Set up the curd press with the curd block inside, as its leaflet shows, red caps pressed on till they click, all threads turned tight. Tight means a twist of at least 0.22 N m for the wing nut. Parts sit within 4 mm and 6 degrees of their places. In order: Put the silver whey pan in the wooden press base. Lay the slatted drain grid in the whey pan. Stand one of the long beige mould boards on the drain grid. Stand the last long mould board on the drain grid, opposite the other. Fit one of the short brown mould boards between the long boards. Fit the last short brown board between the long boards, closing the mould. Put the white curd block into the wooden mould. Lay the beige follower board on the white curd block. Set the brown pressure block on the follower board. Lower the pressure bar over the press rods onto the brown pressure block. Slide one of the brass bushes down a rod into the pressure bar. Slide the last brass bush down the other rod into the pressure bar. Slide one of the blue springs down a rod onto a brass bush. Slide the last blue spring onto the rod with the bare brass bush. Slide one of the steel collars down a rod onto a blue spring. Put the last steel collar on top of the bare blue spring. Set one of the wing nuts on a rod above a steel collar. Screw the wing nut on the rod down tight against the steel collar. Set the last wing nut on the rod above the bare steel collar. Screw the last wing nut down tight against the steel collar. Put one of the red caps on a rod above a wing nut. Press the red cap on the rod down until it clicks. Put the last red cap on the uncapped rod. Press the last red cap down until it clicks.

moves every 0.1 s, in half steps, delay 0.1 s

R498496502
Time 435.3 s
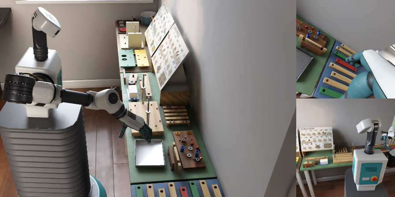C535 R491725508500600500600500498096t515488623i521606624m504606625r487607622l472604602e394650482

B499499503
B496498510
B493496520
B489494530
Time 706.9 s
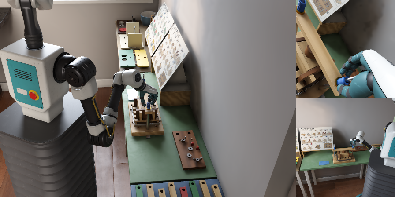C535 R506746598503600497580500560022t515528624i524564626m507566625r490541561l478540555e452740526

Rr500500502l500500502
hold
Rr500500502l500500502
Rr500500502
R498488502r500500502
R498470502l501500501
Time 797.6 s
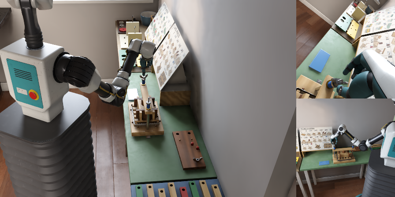C535 R499733656501600499484501599015t515526624i515567626m506543574r491540566l479539559e465719575

R496494500502474502500t500501500
hold
hold
hold
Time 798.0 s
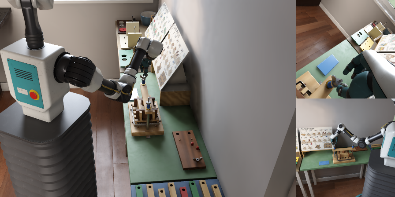C535 R499733656500600500458500591015t515526624i515568626m506543574r491540566l479539560e470715576

R500496500500506500500t500488500i500513500
R502496500500512500500
R500496500500516500500
R498496500500516498500i500503500
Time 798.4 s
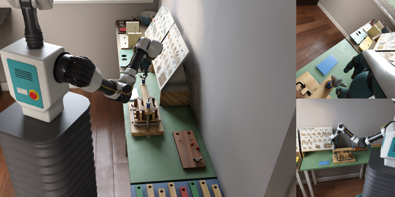C535 R500733657500600500463500593029t515517624i515579626m506543574r491540566l479539560e470716576

R498496500500516500500
R500496500500516500500i500499500
R502496500500516500500
R500496502500516498500
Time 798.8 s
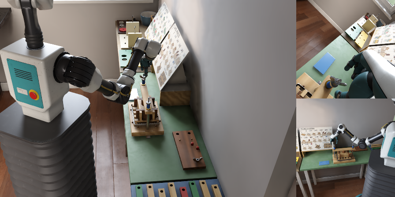C535 R500733657500600500472500596032t515514624i515580626m506543574r491540566l479539560e468717575

R500496502500518498500
R500496500500518500500
R500496500500516500500
R500496500500516500500
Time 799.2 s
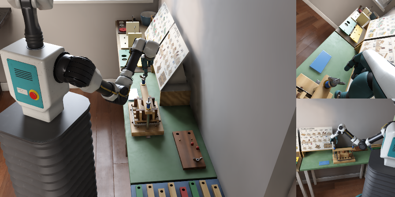C535 R501732657500600500484500599032t515514624i515579626m506543574r491540566l479539560e466718575

R498496502500516500500
R500496500500516500500
R500496500500516498500
R500496500500516498500
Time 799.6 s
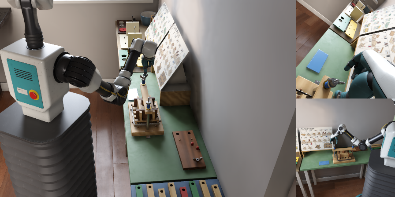C535 R502732657500600500496500600032t515514624i515579626m506543574r491540566l479539560e464719576

R498496502500516500500
R500496502500516500500
R500498500500516500500
R500498500500518500500
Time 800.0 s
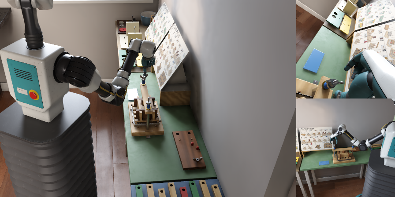C535 R502732658500600500506500600032t515514624i515579626m506543574r491540566l479539560e462719576

R500496500500518500500
R500494500500516498500
R500496500500516498500
R500496502500516500500
